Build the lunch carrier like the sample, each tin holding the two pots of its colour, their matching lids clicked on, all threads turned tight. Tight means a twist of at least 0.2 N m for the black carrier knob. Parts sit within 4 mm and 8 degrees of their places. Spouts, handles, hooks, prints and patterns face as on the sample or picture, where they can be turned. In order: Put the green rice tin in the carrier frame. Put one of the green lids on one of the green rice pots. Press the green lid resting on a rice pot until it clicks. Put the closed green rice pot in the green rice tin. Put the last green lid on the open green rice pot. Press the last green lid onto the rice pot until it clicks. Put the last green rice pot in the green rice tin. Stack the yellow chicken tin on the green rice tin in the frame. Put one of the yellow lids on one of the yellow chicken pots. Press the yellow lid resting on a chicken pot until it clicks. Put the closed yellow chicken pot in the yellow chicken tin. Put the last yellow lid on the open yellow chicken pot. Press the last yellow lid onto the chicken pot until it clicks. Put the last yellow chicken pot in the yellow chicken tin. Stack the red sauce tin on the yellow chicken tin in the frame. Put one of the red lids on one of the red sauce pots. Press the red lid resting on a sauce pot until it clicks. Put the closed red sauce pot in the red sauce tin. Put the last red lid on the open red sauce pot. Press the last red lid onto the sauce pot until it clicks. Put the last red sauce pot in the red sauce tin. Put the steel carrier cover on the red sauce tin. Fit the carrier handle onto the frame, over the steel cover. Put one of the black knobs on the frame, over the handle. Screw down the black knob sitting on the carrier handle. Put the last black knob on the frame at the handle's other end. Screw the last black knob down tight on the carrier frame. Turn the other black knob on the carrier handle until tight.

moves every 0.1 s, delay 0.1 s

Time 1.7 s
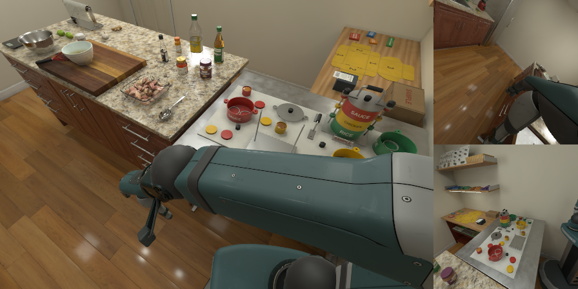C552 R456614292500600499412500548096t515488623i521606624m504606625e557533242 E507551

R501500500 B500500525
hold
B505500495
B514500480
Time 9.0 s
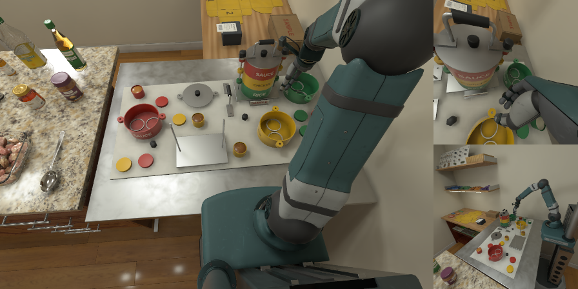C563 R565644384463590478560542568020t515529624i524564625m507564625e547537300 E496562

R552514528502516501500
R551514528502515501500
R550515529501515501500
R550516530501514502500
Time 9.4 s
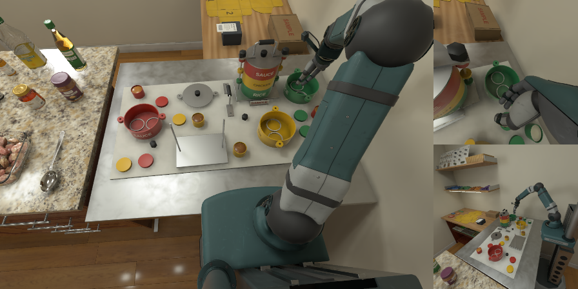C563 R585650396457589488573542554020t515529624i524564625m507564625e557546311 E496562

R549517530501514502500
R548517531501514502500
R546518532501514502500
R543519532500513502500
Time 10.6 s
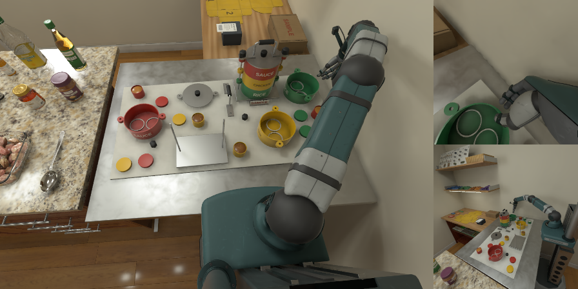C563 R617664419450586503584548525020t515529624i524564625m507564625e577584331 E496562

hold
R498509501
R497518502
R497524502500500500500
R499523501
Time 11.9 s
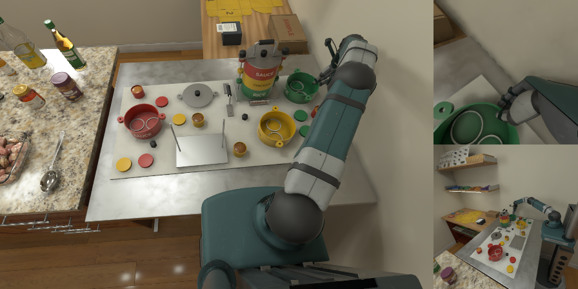C563 R616676419450586503584548525004t515536625i524556626m507555626e578590333 E496562

Rt500509497i499496498m499495497
Rt503528487i497489494m498487492
Rt506543476i495483490m498480488
Rt507544472i495480489m498477485
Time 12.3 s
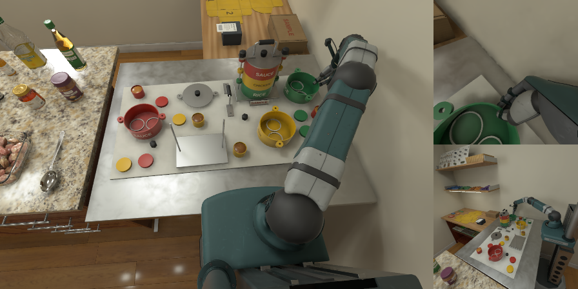C563 R616676419450586504584548525000t515540623i524552624m505553625e578590333 E496562

Rt507540474i494481490m499478486
Rt507541474i493483491
R499498500i494482490
Rt507540474
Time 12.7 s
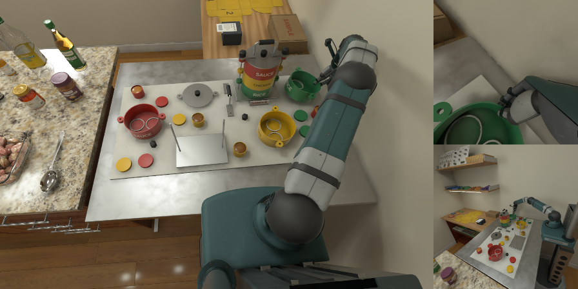C563 R616676419450586504584548525000t515541623i524552624m506553625e578590333 E496562

hold
hold
R499487500
R499474500
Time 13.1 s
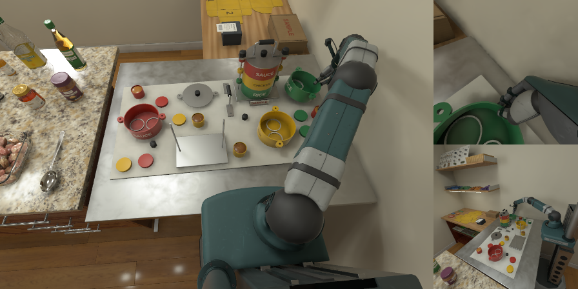C563 R616676419450586504584548525000t515541623i524552624m506553625e578590333 E496562

R498466500
R497467498499499500500
R493471491500496499500
R486474483500492498500
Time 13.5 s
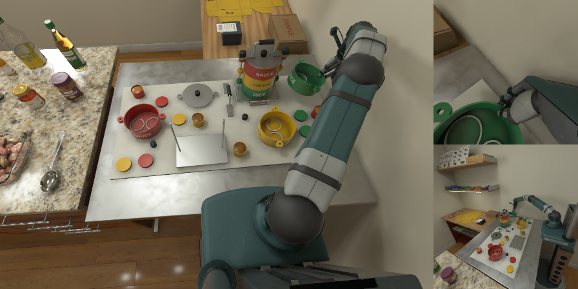C563 R616663418450587503584548526000t515541623i524552624m506553625e576583331 E496562

R477473473500488498500
R470471468499486498500
R464471466499485498500
R460472466499485498500
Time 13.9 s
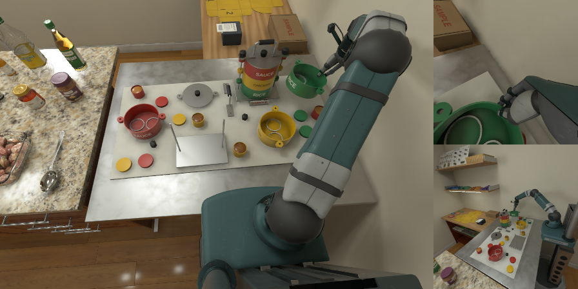C563 R606652407454588495580544540000t515541623i524552624m506553625e571564323 E496562

R458473468499485498500
R456473470499485498500
R454475472500486498500
R452476474500486498500
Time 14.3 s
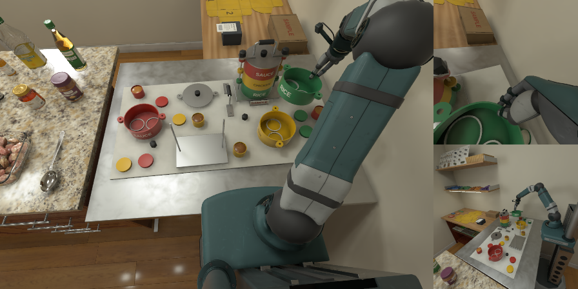C563 R590642394459590486572541557000t515541623i524552624m506553625e560546311 E496562

R450477475500486499500
R449478477499486499500
R447479478500485499500
R446480480500485499500
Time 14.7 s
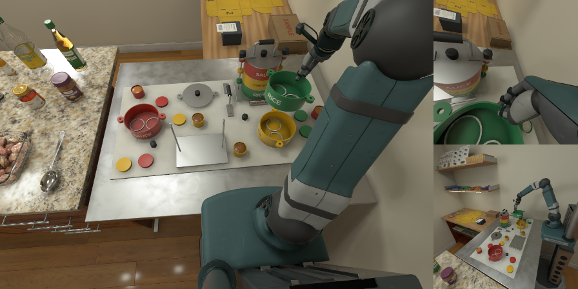C563 R570633383466592480560538570000t515541623i524552624m506553625e550536297 E496562

R445481481501485499500
R444482482501486500500
R443484482501486500500
R442485483501485500500
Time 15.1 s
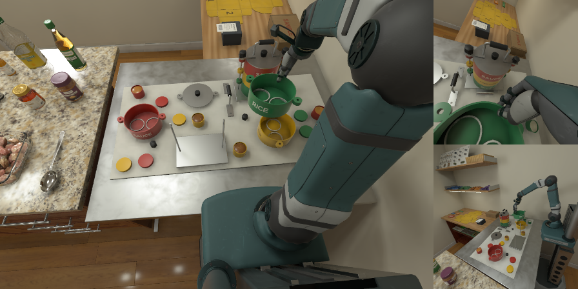C563 R549626375472593476545535582000t515541623i524552624m506553625e541530284 E496562

R441486484501484500500
R440487485501484500500
R439488485502485501500
R438489485502485501500
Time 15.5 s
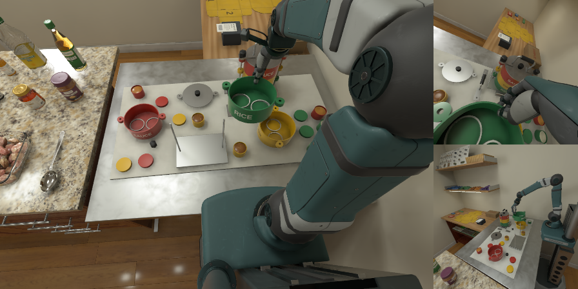C563 R527621368479594473526532591000t515541623i524552624m506553625e537528274 E496562

R438490485502484501500
R438492485502484501500i494480490m498477485
R438494485502485502500
R438496484503485502500
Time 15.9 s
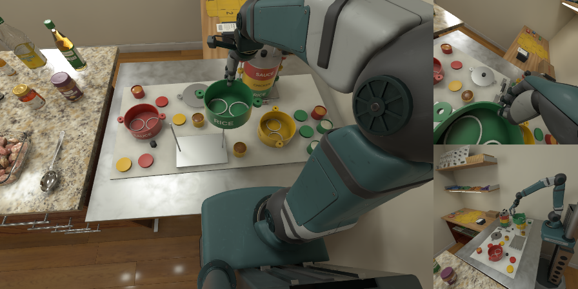C563 R505617362485595473505528596000t515541623i524552624m506553625e535527269 E496562

R440498484503485502500
R445501485502486502500
R456504488502489502500
R469507491502493502500
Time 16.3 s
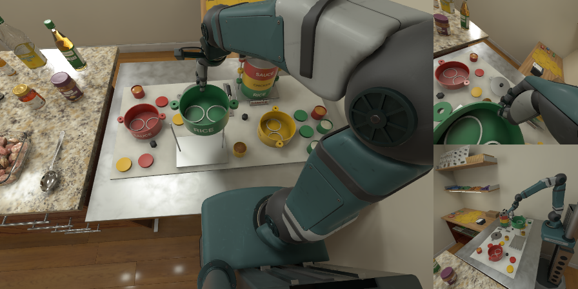C563 R484617357489596474485524596000t515541623i523552625m506553625e534527269 E496562

R482505495501496501500
hold
hold
R498499499
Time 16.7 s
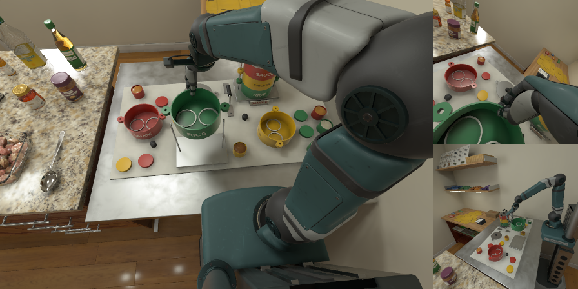C563 R478619355489596476480522596000t515541623i523552625m506553625e532527270 E496562

hold
R499499499499500500500
hold
hold
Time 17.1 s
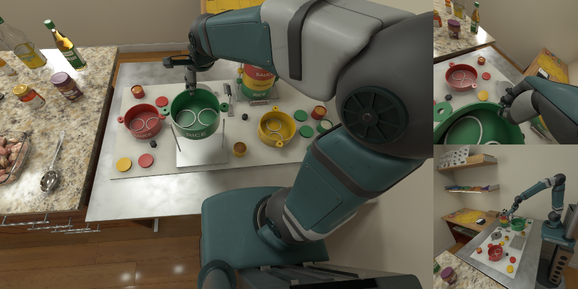C563 R478619355489596475480522595000t515541623i523552625m506553625e532527270 E496562

hold
hold
R500500499
hold
hold
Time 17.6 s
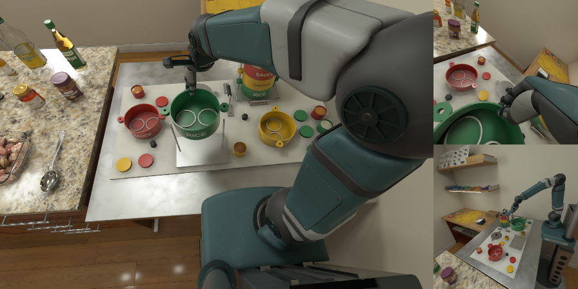C563 R478619355489596475480522595000t515541623i523552625m506553625e532527270 E496562

hold
R499511500498498499500
R498523500498496497500
R498528500
R498523500499498499500
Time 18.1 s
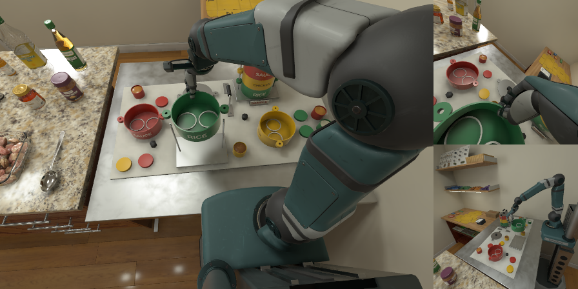C563 R477624355491596474478524595000t515541623i523552625m506553625e530528273 E496562

R500513499
hold
hold
R500499500
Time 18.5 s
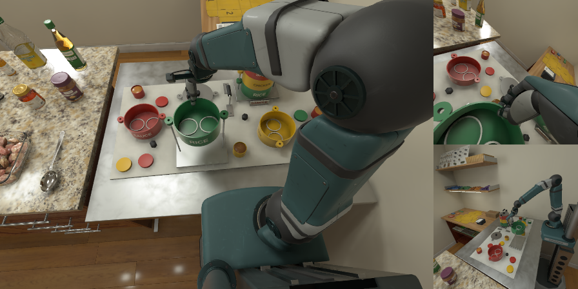C563 R477630355493596473477524594000t515541623i523552625m506553625e529528276 E496562

Rt506540475i495480489
hold
hold
R499505500
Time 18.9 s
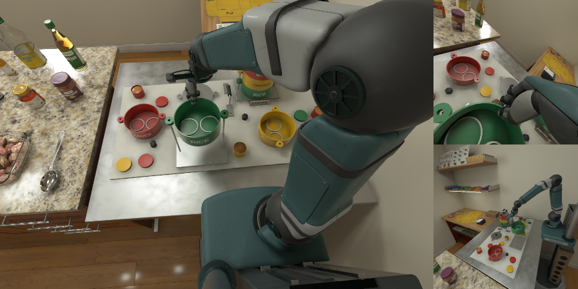C563 R477630355493596473477524594000t515541623i524551625m506553625e529528276 E496562

R499511499500499500500
R500513499
R500511500
R500509500
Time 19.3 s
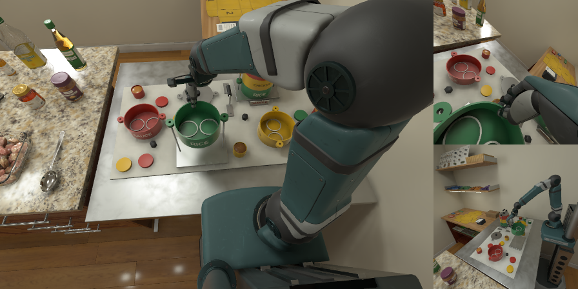C563 R477635355493596474476524594000t515541623i524551625m506553625e528529278 E496562

R500508500
R500505499
hold
R500500500
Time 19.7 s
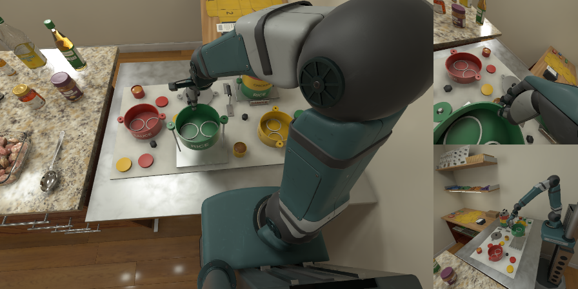C563 R477638355493596474476524594000t515541623i524551625m506552625e527529279 E496562

hold
hold
hold
R500511499
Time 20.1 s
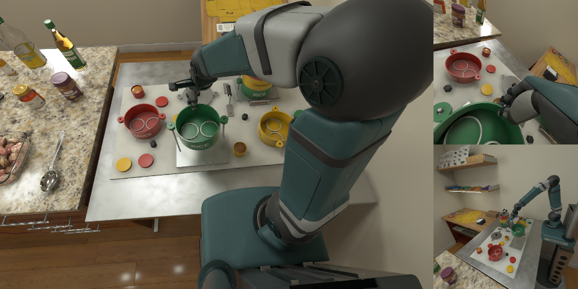C563 R477638355493596474476524594000t515541623i524551625m506552625e527529280 E496562

R500523499
R499532500
R499533500
R500533499
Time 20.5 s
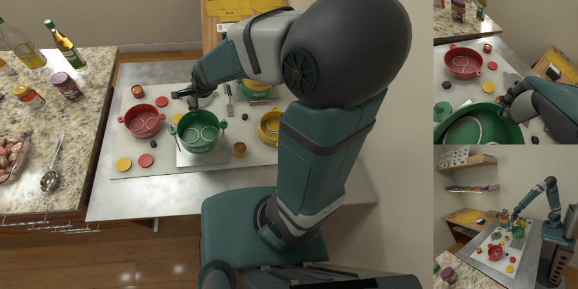C563 R477648355493596474476524594000t515541623i524551625m506552625e524531284 E496562

R500533499
R500534500
R500534500
R500530500
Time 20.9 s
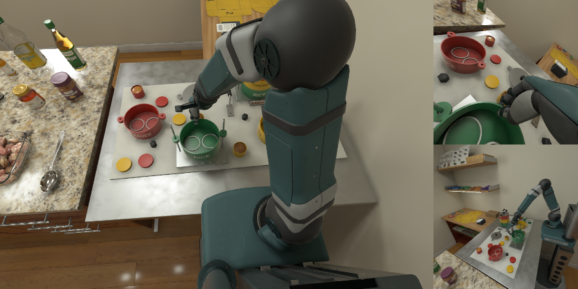C563 R477662355493596474476524594000t515541623i524551624m506552625e519535293 E496562

R500526499
R500519499
R500513500
R500505500
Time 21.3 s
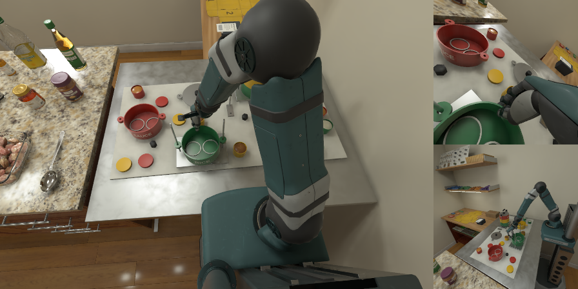C563 R477672355493596474476524594000t515541623i524551624m506552625e515540301 E496562

hold
hold
R500500500500500500500t503522490i497490495m499488493
R500499500t499500500i500499500m500499500
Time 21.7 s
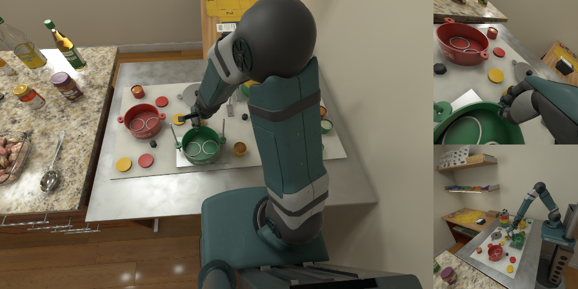C563 R477673355493596474476524594000t515541623i524551624m506552625e514541302 E496562

Rt500498500i500502500m500502500
R500497500t500497500i500504500m500504500
R501489500t500493500i500509500m500509500
R502481500t501492500i500509500m500508500
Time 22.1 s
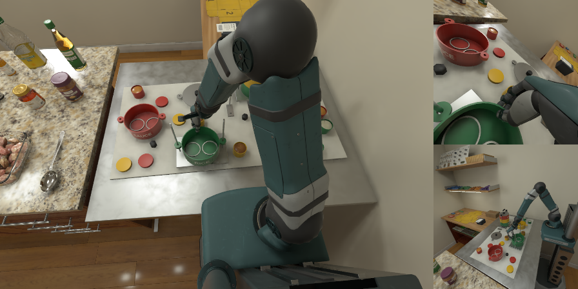C563 R477672355493596474476524594003t515537624i524554625m507555625e514540302 E496562

R508480503500502500500t500495500
R517483507500505500500t500499500
R529487514500508500500
R540489519499511500500
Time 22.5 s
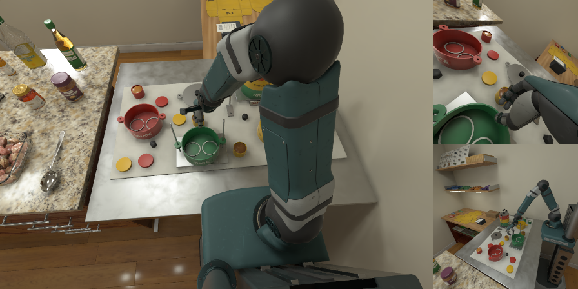C563 R481664357491596474480523595016t515531624i524562625m507562625e518537297 E496562

R546490521500513500500
R548490522500513500500
R548490522500513500500
R547490521500512500500
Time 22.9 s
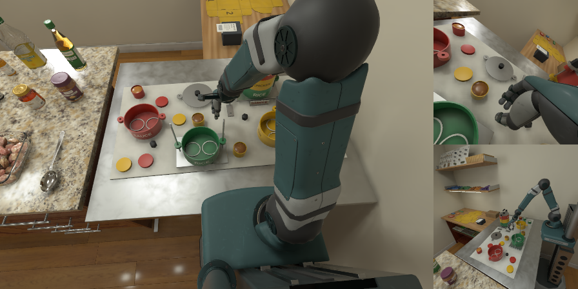C563 R499660365487596476498524597016t515531624i524563625m507563625e526535296 E496562

R539492517500510500500
R529495513500507500500
R517498507
hold
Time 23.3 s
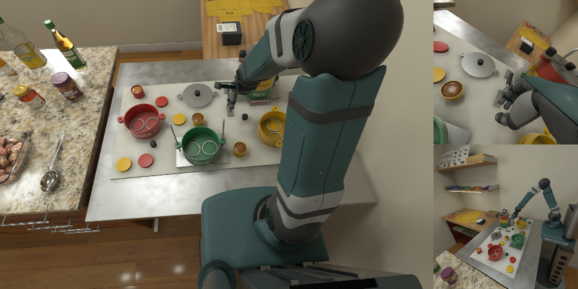C563 R512657371484596478510524597016t515531624i524563625m507563625e531534296 E496562

R503500501500500500500
hold
B499500500
R500500500 B492500500
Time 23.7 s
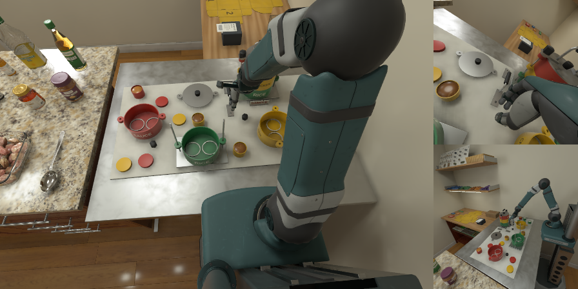C563 R514657372484596478511524596016t515531624i524563625m507563625e531535297 E496562

B478500500
B461500500
B448500500
B441500500
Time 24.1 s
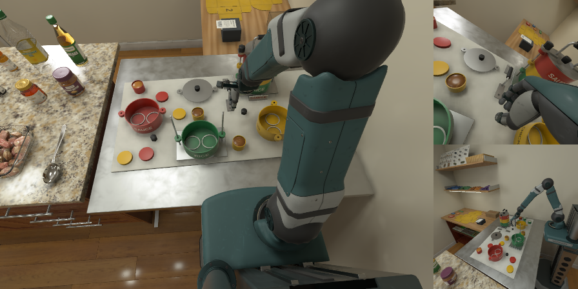C563 R513657371484596478511524596016t515531624i524563625m507563625e531535299 E496562

B441500501
B445500501
B454500500
B467500500
